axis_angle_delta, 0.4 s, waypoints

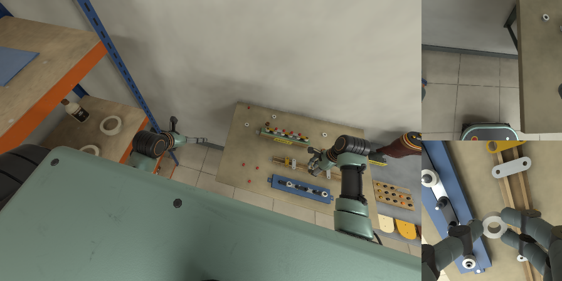R 462 -369 978, 1 -1 -100, 97 -24 1, 15, tips 0 -16 146, 12 17 147, -12 16 147. L 393 204 1095, 60 -17 -78, -2 -98 20, 126, tips 0 75 145, 12 -74 147, -12 -74 147. Base. Camera 113 18 1687, 44 13 -89, 29 -96 0

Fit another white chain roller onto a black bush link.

right position: -6.4 6.9 -3.6; rotation: 0.00 -0.01 1.00 10.9; gripper: 0.1; thumb: 0.0 0.5 -0.1; index: 0.0 -0.4 -0.1; middle: 0.0 -0.5 -0.1
left position: 0.0 0.0 0.0; rotation: 0.52 0.85 0.02 0.1
base: 0.0 0.0 0.0
